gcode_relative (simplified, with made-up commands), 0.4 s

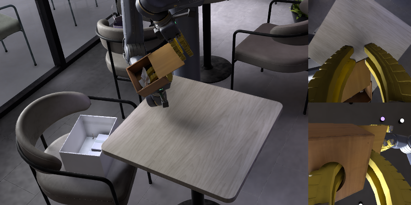R 598 37 304, 38 26 89, -61 79 3, 2. L 601 137 373, -18 39 -90, 91 41 -1, 19. Camera 1761 401 1096, -74 -26 -62, -25 96 -10

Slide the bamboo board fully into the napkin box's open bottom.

T1 G91 G1 X0.0 Y0.0 Z0.0 A0.0 B0.0 C0.0 S0.0
T2 G91 G1 X-16.8 Y32.1 Z14.4 A0.0 B0.0 C0.0 S18.0
